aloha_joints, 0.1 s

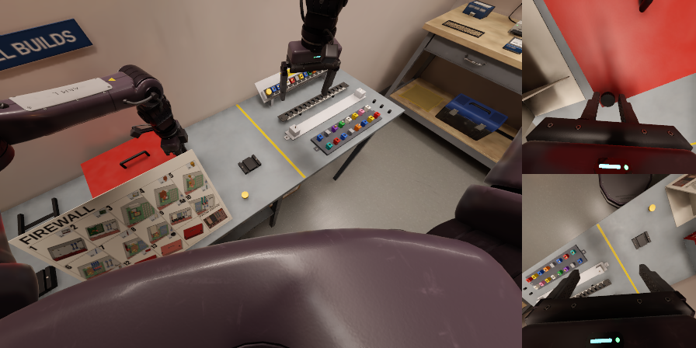R joints 136 27 -132 89 -73 40 142, 536 -202 340, 0 0 -100, 0 100 0, 110. L joints 94 33 -111 78 -72 7 45, 557 211 113, 0 0 -100, 100 1 0, 34. Torso joints 812. Base. Camera 122 -11 665, 48 -8 -87, -17 -99 0
[1.642, 0.581, -1.943, 1.356, -1.254, 0.124, 0.792, 0.31, 2.365, 0.473, -2.308, 1.550, -1.283, 0.692, 2.486, 1.00, 0.812, 0.000, 0.000, 0.000]

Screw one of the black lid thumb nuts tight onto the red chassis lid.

[1.638, 0.578, -1.942, 1.351, -1.253, 0.124, 1.253, 0.31, 2.363, 0.474, -2.307, 1.552, -1.280, 0.689, 2.488, 1.00, 0.813, 0.000, 0.000, 0.000]
